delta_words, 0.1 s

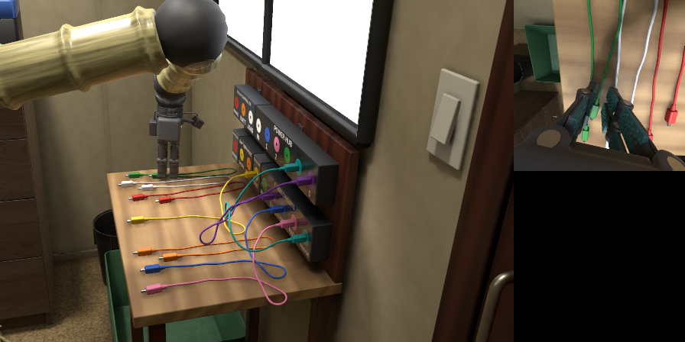R -202 580 1295, -5 100 -1, 8 -1 -100, 19. Camera 1366, 2 41 91, 100 -4 0

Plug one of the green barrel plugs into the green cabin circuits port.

R down 3 tipaway 0
